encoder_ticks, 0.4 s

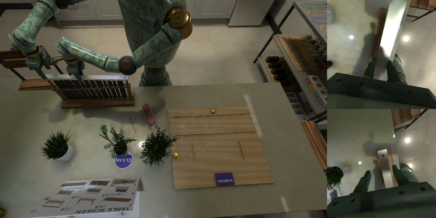R joints 100 16 -101 51 124 -100 -72, 630 -173 320, 10 -7 -99, -67 -74 -1, 60. L joints 70 -9 -60 64 94 -126 62, 508 -74 264, 7 -5 -100, -68 -74 -1, 30. Torso joints 393. Base. Camera 623 680 1013, -35 -32 -88, -70 71 2
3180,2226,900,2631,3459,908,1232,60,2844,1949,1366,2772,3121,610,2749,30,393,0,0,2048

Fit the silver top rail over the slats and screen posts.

3181,2227,900,2634,3459,909,1232,60,2846,1946,1366,2769,3123,609,2754,1,394,0,0,2048
